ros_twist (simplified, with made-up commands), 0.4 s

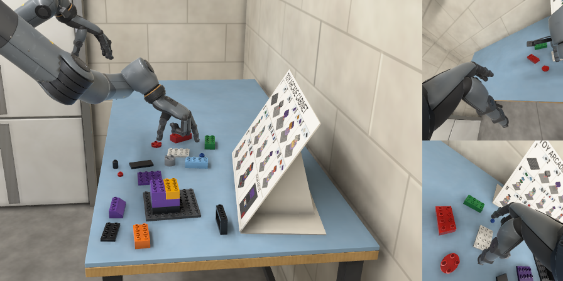R 647 -175 51, 1 0 -100, 68 -74 0, 65, tips 16 -8 123, 29 102 124, 6 44 75, -13 40 66. L 528 121 248, 0 0 -100, -100 0 0, 96, tips 17 13 122, 29 -106 123, 6 -107 125, -18 -107 121. Base. Camera -115 -1295 617, 57 72 -39, 79 -61 2

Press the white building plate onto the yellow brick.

right_twist: {linear: {x: 0.002, y: 0.000, z: -0.010}, angular: {x: 0.03, y: -0.03, z: 0.01}}
right_gripper: {position: 0.068}
right_thumb: {thumb_x: 0.000, thumb_y: 0.010, thumb_z: 0.002}
right_index: {index_x: -0.001, index_y: -0.008, index_z: 0.002}
right_middle: {middle_x: 0.000, middle_y: 0.000, middle_z: 0.000}
right_ring: {ring_x: 0.000, ring_y: 0.000, ring_z: 0.000}
left_twist: {linear: {x: 0.000, y: 0.000, z: 0.000}, angular: {x: 0.00, y: 0.00, z: 0.00}}
left_gripper: {position: 0.096}
left_thumb: {thumb_x: 0.000, thumb_y: 0.000, thumb_z: 0.000}
left_index: {index_x: 0.000, index_y: 0.000, index_z: 0.000}
left_middle: {middle_x: 0.000, middle_y: 0.000, middle_z: 0.000}
left_ring: {ring_x: 0.000, ring_y: 0.000, ring_z: 0.000}
cmd_vel: {linear: {x: 0.000, y: 0.000}, angular: {z: 0.000}}
